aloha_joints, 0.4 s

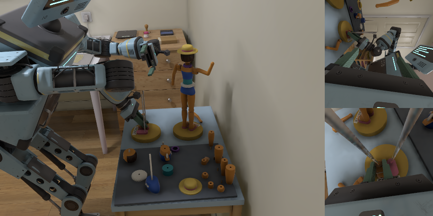R joints 123 -4 -124 111 46 -82 133, 442 30 45, 63 -4 -78, -6 -100 0, 20. L joints 53 61 -21 97 149 -81 -6, 442 271 243, -12 -99 -6, -22 -4 97, 110. Torso joints 351. Base. Camera 595 -1066 741, -6 87 -49, 100 4 -5
[0.930, 1.067, -0.375, 1.692, 2.604, -1.408, -0.096, 1.00, 2.145, -0.072, -2.163, 1.932, 0.798, -1.427, 2.322, 0.18, 0.351, 0.000, 0.000, 0.000]

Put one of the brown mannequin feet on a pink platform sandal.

[0.930, 1.067, -0.374, 1.693, 2.604, -1.407, -0.096, 1.00, 2.151, -0.076, -2.147, 1.971, 0.807, -1.462, 2.341, 0.22, 0.351, 0.000, 0.000, 0.000]
